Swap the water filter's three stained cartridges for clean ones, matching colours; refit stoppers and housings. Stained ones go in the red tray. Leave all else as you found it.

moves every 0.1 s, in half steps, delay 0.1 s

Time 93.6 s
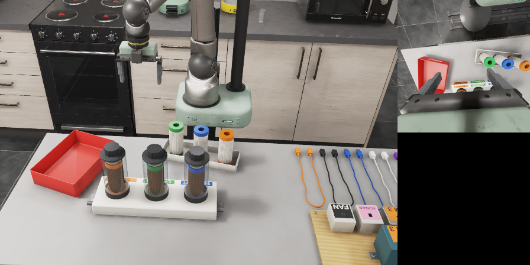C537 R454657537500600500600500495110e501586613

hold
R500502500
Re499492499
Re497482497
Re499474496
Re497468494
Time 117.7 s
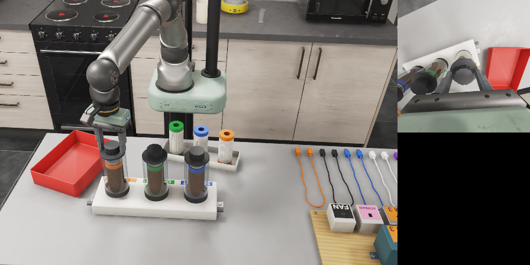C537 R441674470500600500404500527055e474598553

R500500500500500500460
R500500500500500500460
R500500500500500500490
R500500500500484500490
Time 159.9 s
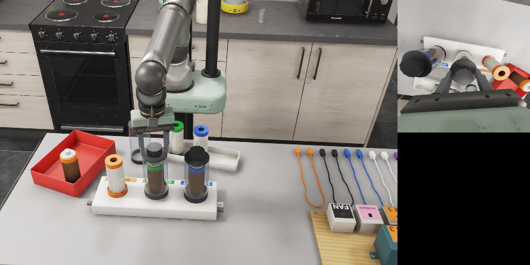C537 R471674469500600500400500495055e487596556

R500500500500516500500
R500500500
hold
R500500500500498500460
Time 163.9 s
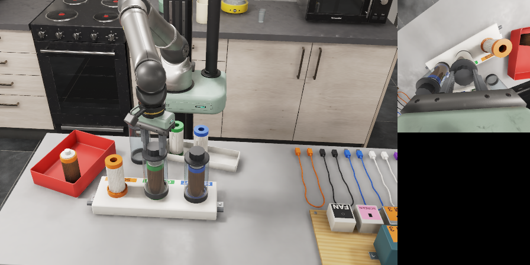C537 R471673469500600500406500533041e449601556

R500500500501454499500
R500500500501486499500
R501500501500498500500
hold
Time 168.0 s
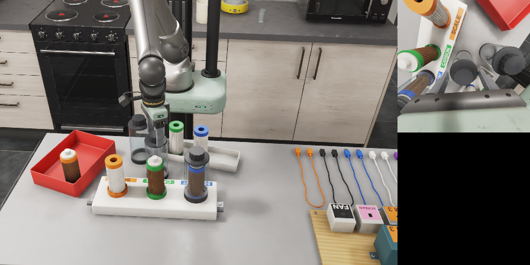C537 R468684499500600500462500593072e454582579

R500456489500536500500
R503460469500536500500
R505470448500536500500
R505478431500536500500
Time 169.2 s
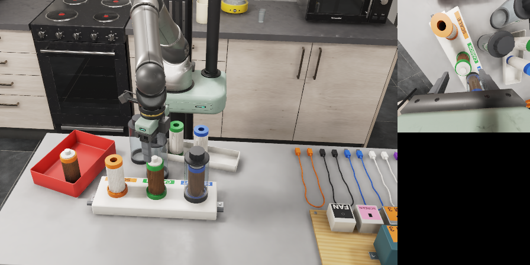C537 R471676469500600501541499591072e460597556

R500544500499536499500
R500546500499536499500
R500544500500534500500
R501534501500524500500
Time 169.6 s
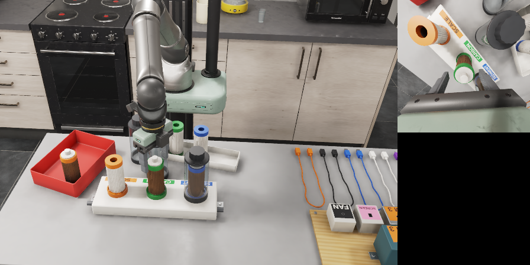C537 R471688469500600500567500574072e462600553

R500522500500514500500
hold
hold
R500500500
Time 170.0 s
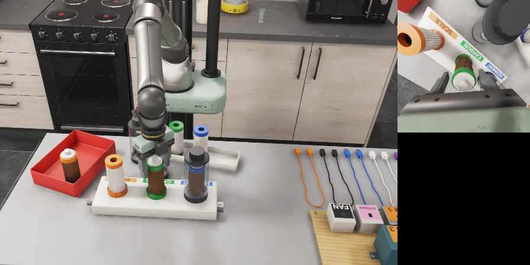C537 R471692468500600500574500567072e462600552

hold
R500500500500500500470
hold
hold
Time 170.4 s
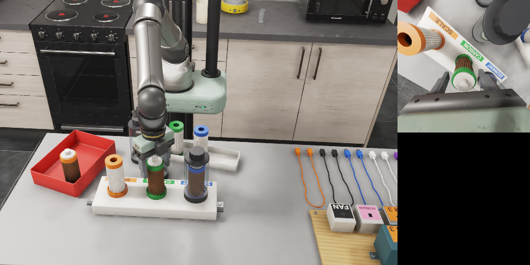C537 R471692469500600500574500567049e462600553

hold
R500498500500502500500
R500480500500514500500
R500460500500526500490
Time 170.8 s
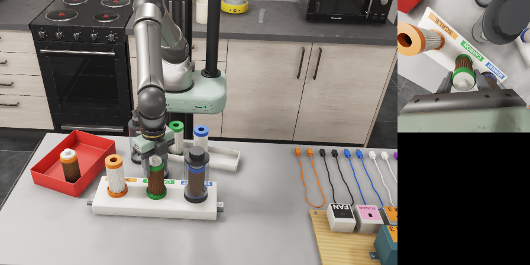C537 R471690469500600500577500564049e462600553

R499446501500530500500
R491442508500530500500
R473454530500530500500
R452468551500530500500
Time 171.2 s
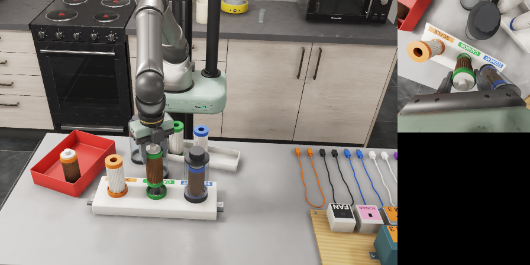C537 R468679471500600500590500544049e463594558

R436482563500530500500
R427494572500530500500
R422500572500530500500
R418500565501530501500
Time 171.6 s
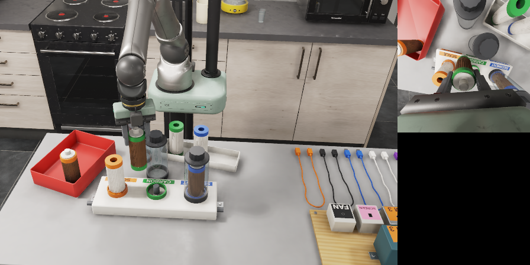C537 R452677486500600499598500522049e460586571

R412502556503530500500
R408502549500530500500e472490528
R402502540500530500500
R401502533500530500500
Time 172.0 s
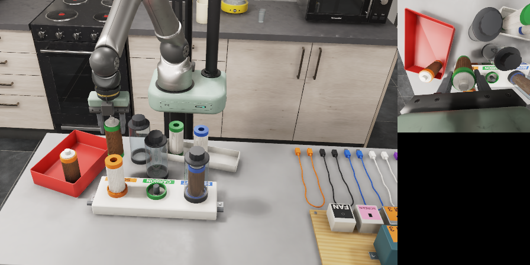C537 R434677496500600500600500501049e456583576

R405508526500530500500
R411512524501530501500
R432518517501530501500
R458522511500530500500
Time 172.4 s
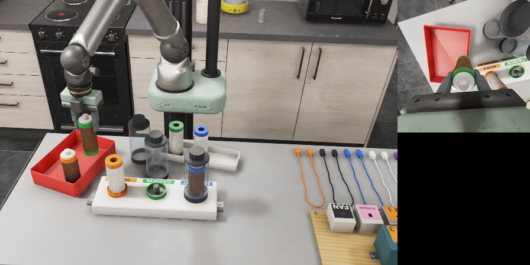C537 R412680502500600500597500475049e448585576

R480518506500530500500
R494512500499528501500
R500508500499522501500
R500504500500512500500
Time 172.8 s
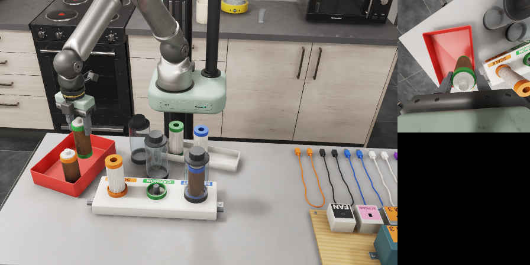C537 R409684502500600500589500455049e448586575

R500502500
R500500500500502500500
hold
hold
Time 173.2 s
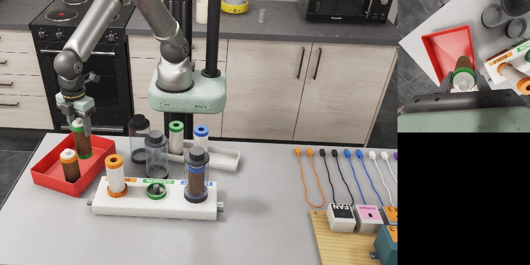C537 R409684502500600500588500453049e448586575

R500516500
R500536500
R500552500
R500560500
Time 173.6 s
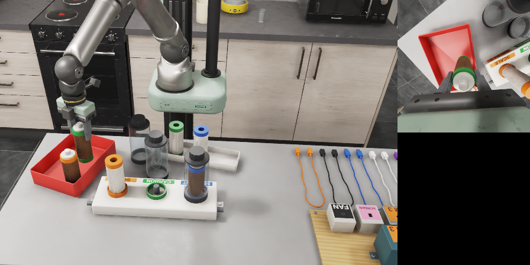C537 R409691502500600500588500453049e447588573

R500552500
R500536500
R500522500
R500516500
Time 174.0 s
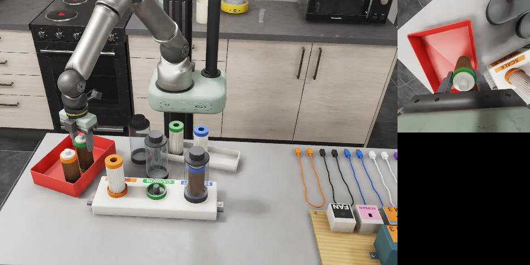C537 R409699502500600500588500453049e445591570

R500508500
R501502501
hold
hold
R500504500501500499517
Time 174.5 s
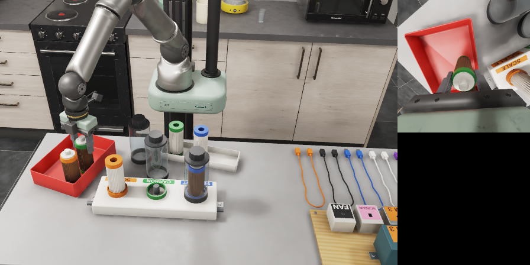C537 R409701502500600499588500453049e445592569

hold
R500502500
hold
R500488500500504500500
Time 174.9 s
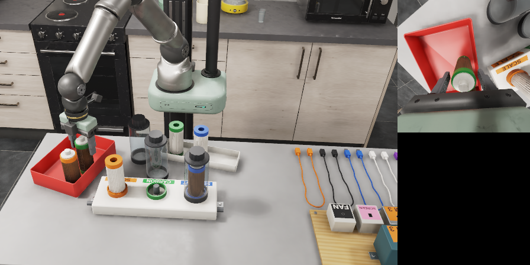C537 R409701502500600500588500453066e444592569

R500468500500512500500
R500446500500516500500
R500430500500518500500
R511428503500518500500
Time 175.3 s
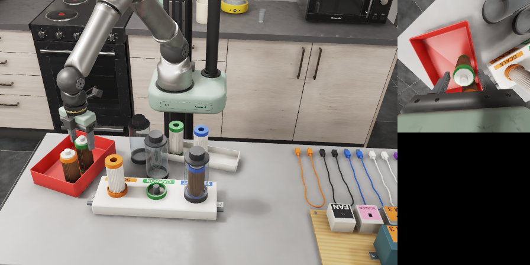C537 R409695502500600500585500447066e446590571

R532438510500518500500
R558454519500518500500
R582468526500518500500
R597478530500516500500
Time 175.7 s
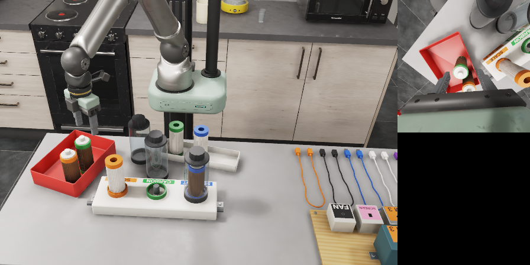C537 R419680506500600500575500434066e456581580

R602484532500516500500
R602490532501518499500
R602494532501518499500
R602496532500518500500
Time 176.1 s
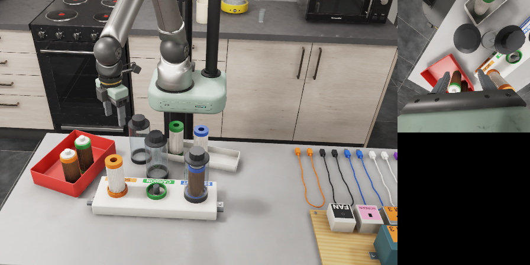C537 R441677513500600500565500424066e467575591

R602498532500518500500
R600502533501518499500
R600508533501518499500
R597516530500516500500
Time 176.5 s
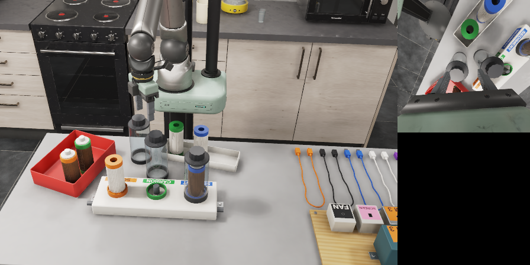C537 R461677520500600500556500417066e472572598

R592528527500516500500
R573536523501518499500
R545538514501518499500
R523534506499518499500
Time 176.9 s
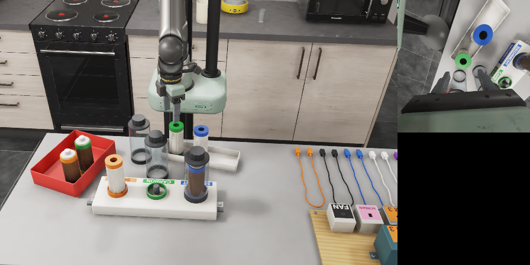C537 R482684527500600500542500409066e477572599

R507522501499518499500
R501512501500514500500
R500508500500510500500
hold
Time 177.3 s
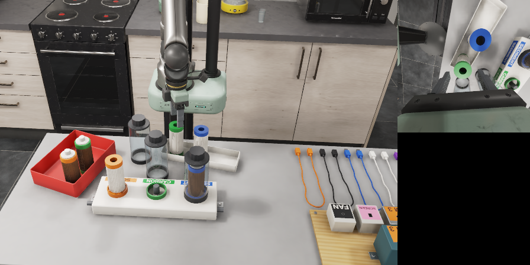C537 R484688528500600500532500405066e477572598

hold
R500500500
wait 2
R497516500500500500497
R494532503
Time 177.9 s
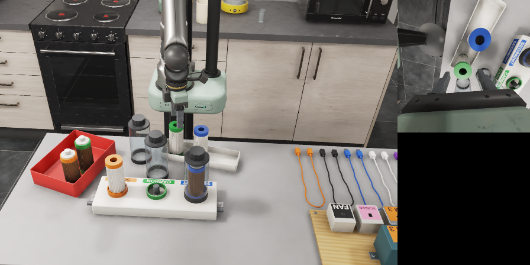C537 R484689527500600500530500405065e477573596

R496542501
R499544501
R500538500
R500528500
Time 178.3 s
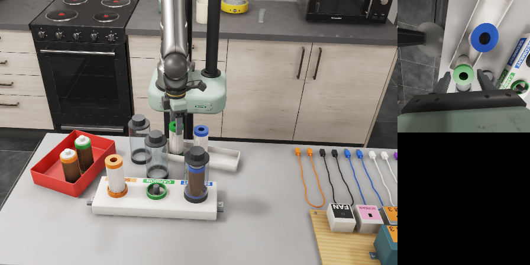C537 R483698528500600500530500405063e477575590

R500516500
R500504500
hold
hold
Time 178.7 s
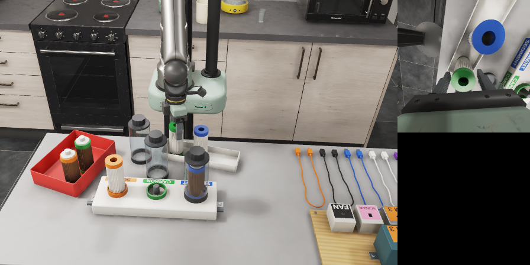C537 R483701528500600500530500405063e477575589

R500500500500500500479
hold
hold
hold
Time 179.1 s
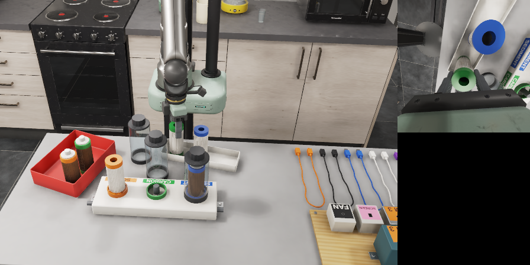C537 R483701528500600500530500405048e477575589

R500496500500502500500
R500480500500510500493
R500462497500520500504
R503452492500524500500
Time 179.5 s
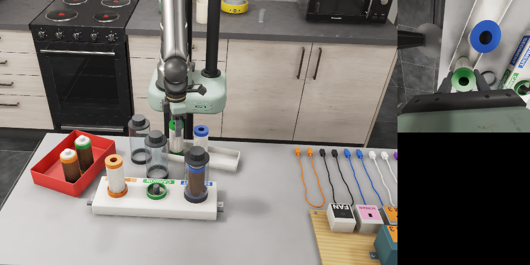C537 R483697528500600500522500402048e477574592

R507448479500524500500
R519454453500524500500
R529462427500524500500
R532472410500524500500e502520442
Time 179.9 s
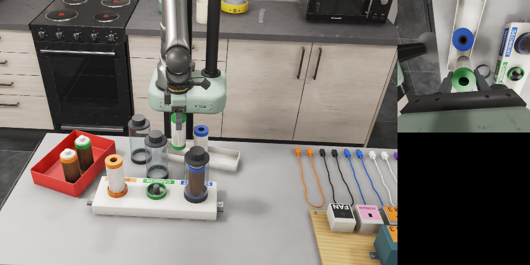C537 R487686518500600500503500400048e478574591

R530476405500524500500
R516478403500524500500
R502478402500522500500
R479478405499522499500
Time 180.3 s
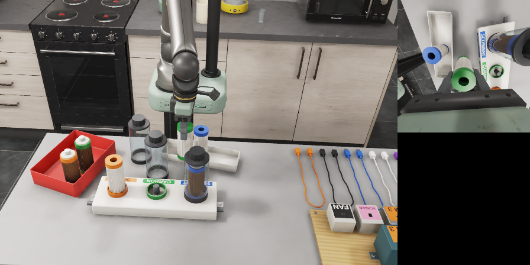C537 R491681496500600501485501401048e480581576

R459478411499524499500
R442480419500524500500
R433484426499524501500
R432494435497524500500
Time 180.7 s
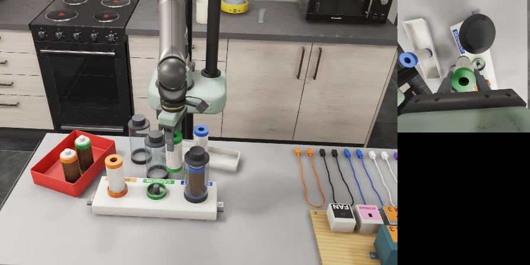C537 R480677477500600501467501406048e477589563

R441504446499524501500
R462518464500522500500
R483526483500522500500
R494522494499524501500
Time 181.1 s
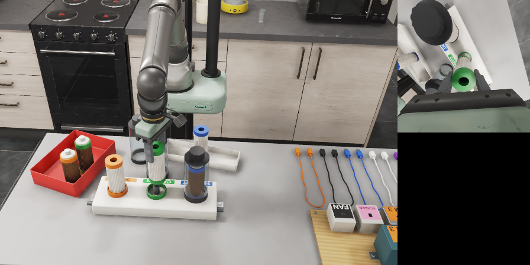C537 R471680469500600501450501413048e475596555

R500514497499524501500
R500508500500516500500
R500506500500508500500
R500502500500504500500
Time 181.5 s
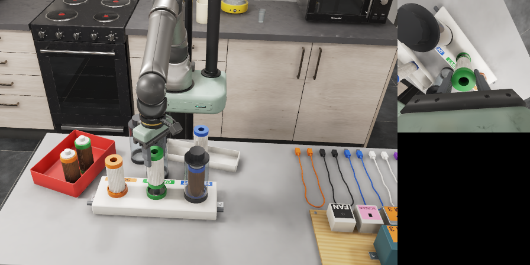C537 R471682468500600500440500420048e476596555

R501500501
hold
hold
R500508500
R499516499
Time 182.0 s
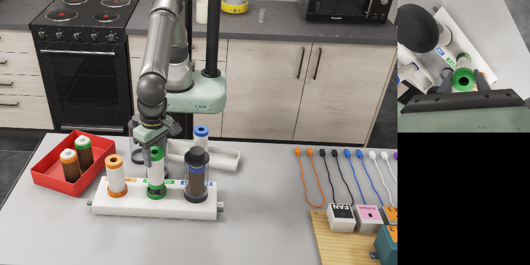C537 R471683469500600500439500421048e476596555

R499522499
R499524501
R499526501
R500528500
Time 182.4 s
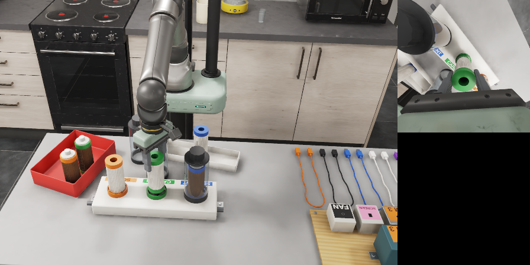C537 R471687469500600500439500421048e476598553

R501522499
R501516501
hold
R500504500
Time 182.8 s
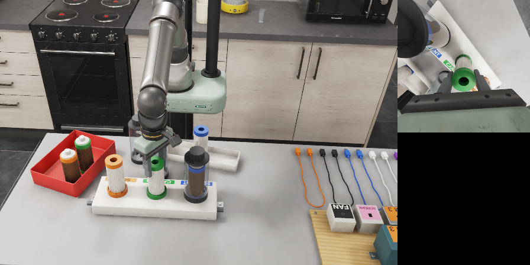C537 R471692469500600500439500421048e476599552

hold
hold
R500504500500500500518
hold
hold
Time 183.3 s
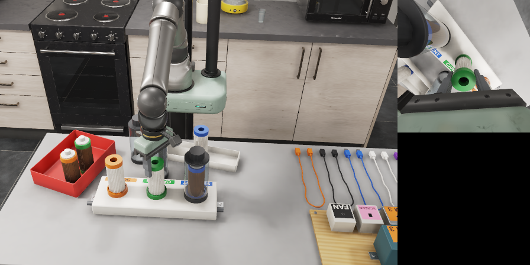C537 R471692469500600500439500421066e476599552

hold
R500488500500508500500
R500470500500522500500
R503446500500530500500
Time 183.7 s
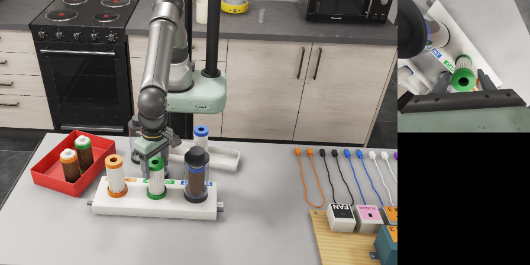C537 R471691469500600500435500424066e477598553

R507426499500532500500
R525420497500532500500
R557428495500532500500
R581440493500534500500e530496507
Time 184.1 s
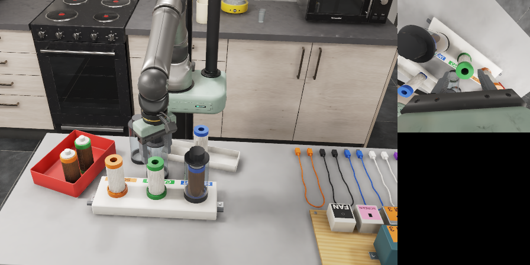C537 R475675468500600500418500442066e481595557

R593456492500532500500
R589474493500532500500
R581492493500532500500
R558512496500532500500
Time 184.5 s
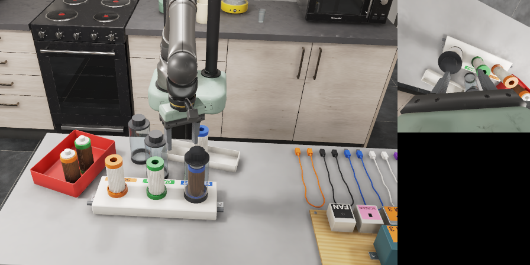C537 R495666467500600500406500465066e490596557

R528536497501534499500e541514493
R509544497501528499500e552518496
R504536499500518500500e544514499
R500524500499508501500e524508499
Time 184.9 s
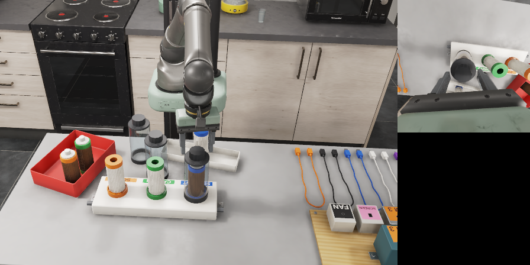C537 R501673467500600500401500487066e499599556

R497510500e508502500
R499502501500500500500e501500501
hold
hold
